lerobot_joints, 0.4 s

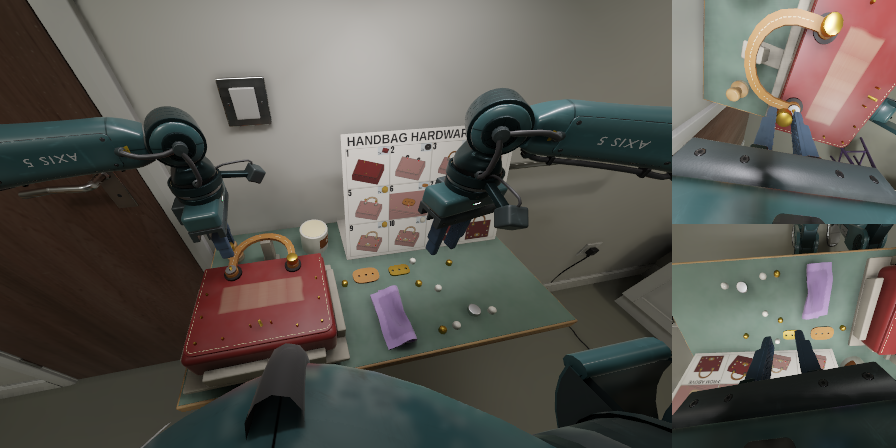R joints 114 64 -105 126 -77 90 -130, 353 -248 173, -1 0 -100, -18 98 0, 30. L joints 105 37 -102 106 -80 84 -17, 437 136 150, 1 0 -100, -99 -11 -1, 21. Torso joints 348. Base. Head -10 43. Camera 111 -15 481, 72 -13 -68, -18 -98 0
{"right_j1.pos": 113.9, "right_j2.pos": 64.2, "right_j3.pos": -105.0, "right_j4.pos": 126.4, "right_j5.pos": -77.5, "right_j6.pos": 89.7, "right_j7.pos": -129.8, "right_grip.pos": 27, "left_j1.pos": 104.5, "left_j2.pos": 37.5, "left_j3.pos": -101.6, "left_j4.pos": 106.1, "left_j5.pos": -80.1, "left_j6.pos": 84.4, "left_j7.pos": -16.7, "left_grip.pos": 19, "t1.pos": 347.8, "forward.pos": 0.0, "left.pos": 0.0, "turn_left.pos": 0.0, "pan.pos": -10.1, "tilt.pos": 43.0}

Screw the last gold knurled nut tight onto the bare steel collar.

{"right_j1.pos": 113.9, "right_j2.pos": 64.2, "right_j3.pos": -105.1, "right_j4.pos": 126.4, "right_j5.pos": -77.6, "right_j6.pos": 89.6, "right_j7.pos": -129.8, "right_grip.pos": 27, "left_j1.pos": 106.5, "left_j2.pos": 39.4, "left_j3.pos": -103.1, "left_j4.pos": 110.3, "left_j5.pos": -79.0, "left_j6.pos": 83.6, "left_j7.pos": -1.8, "left_grip.pos": 0, "t1.pos": 348.5, "forward.pos": -0.1, "left.pos": -0.1, "turn_left.pos": 0.0, "pan.pos": -10.1, "tilt.pos": 43.0}
